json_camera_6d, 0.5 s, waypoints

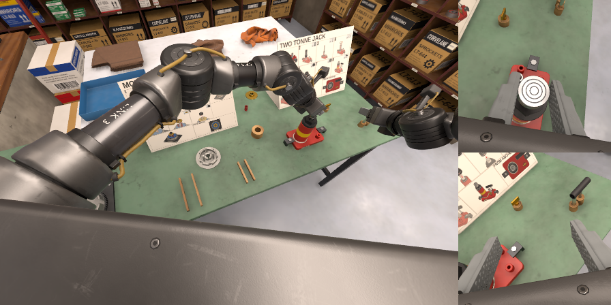R 493 -129 578, 25 -36 90, 95 27 -16, 78. L 325 -164 642, 66 9 74, 41 79 -46, 33. Base. Camera 670, 0 -51 -86
{"right": {"position": [0.493, -0.129, 0.578], "rotation": [0.183, -0.892, -0.413, 0.951, 0.267, -0.156], "gripper": 0.078}, "left": {"position": [0.325, -0.164, 0.642], "rotation": [0.622, -0.613, -0.487, 0.413, 0.785, -0.461], "gripper": 0.033}, "base": [0.000, 0.000, 0.000]}

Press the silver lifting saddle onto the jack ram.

{"right": {"position": [0.493, -0.129, 0.577], "rotation": [0.183, -0.892, -0.413, 0.951, 0.267, -0.156], "gripper": 0.078}, "left": {"position": [0.328, -0.158, 0.653], "rotation": [0.622, -0.613, -0.487, 0.413, 0.785, -0.461], "gripper": 0.000}, "base": [0.000, 0.000, 0.000]}
